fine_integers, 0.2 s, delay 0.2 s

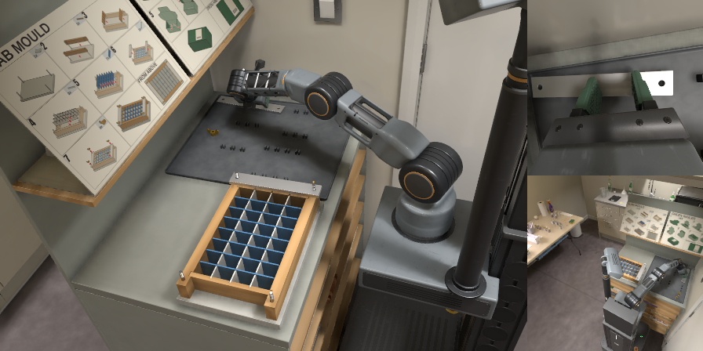R 656 -333 36, 4 -65 -76, -100 -7 0, 49. Base. Camera 18 934 968, 34 -66 -67, -92 -37 -10
65553,-33279,3647,18784,-17548,6957,4852,0,0,0

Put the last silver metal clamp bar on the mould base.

65517,-32923,3843,18824,-17616,6897,4853,-1,1,4
